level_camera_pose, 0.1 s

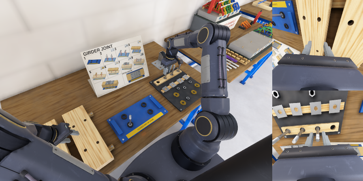R 239 685 770, 0 100 0, -80 0 -60, 30. L -277 663 275, 28 90 34, -76 42 -50, 42. Base. Camera 760, 3 76 65, 100 -3 0
R560671442500600500420500440030 L431666319528590534424542450042 B500500500

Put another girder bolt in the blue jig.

R560671442500600500420500440000
